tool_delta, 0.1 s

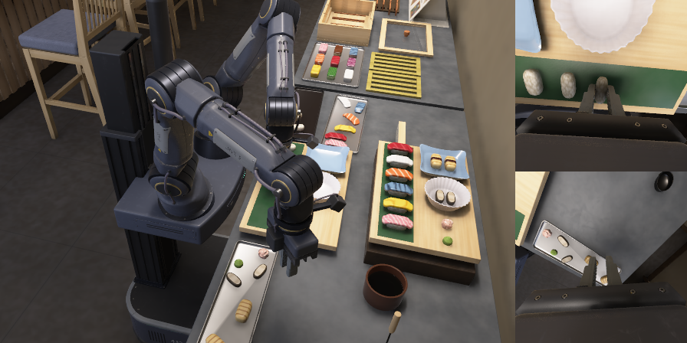R 75 722 562, 1 100 0, 43 0 -90, 16. L 69 837 944, 0 100 0, -25 0 -97, 20. Base. Camera 1753, 1 65 76, 100 -2 0

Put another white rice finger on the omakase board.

R500500500 L499500511499500500512
